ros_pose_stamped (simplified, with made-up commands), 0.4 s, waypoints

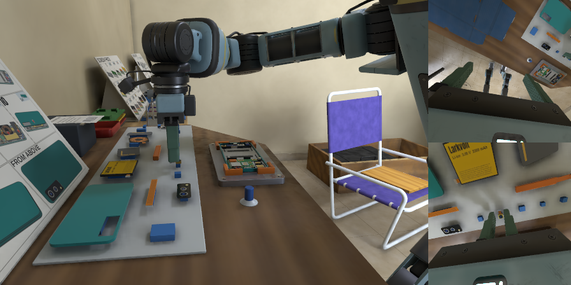R 548 -295 30, 0 -1 -100, -26 -97 0, 19. L 500 73 284, 0 0 -100, 0 -100 0, 110. Base. Camera 669 261 226, -33 -90 -30, -94 35 -1
right_pose: {position: {x: 0.5482, y: -0.2948, z: 0.0302}, orientation: {x: 0.992, y: -0.130, z: 0.001, w: 0.003}}
right_gripper: {position: 0.0192}
left_pose: {position: {x: 0.4999, y: 0.0726, z: 0.2842}, orientation: {x: 1.000, y: 0.000, z: 0.000, w: 0.000}}
left_gripper: {position: 0.1100}
base: {forward: 0.0000, left: 0.0000, turn_left: 0.000}

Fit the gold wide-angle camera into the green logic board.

right_pose: {position: {x: 0.5476, y: -0.2958, z: 0.0226}, orientation: {x: 0.991, y: -0.130, z: 0.001, w: 0.003}}
left_pose: {position: {x: 0.4999, y: 0.0726, z: 0.2841}, orientation: {x: 1.000, y: 0.000, z: 0.000, w: 0.000}}
base: {forward: 0.0000, left: -0.0001, turn_left: 0.000}
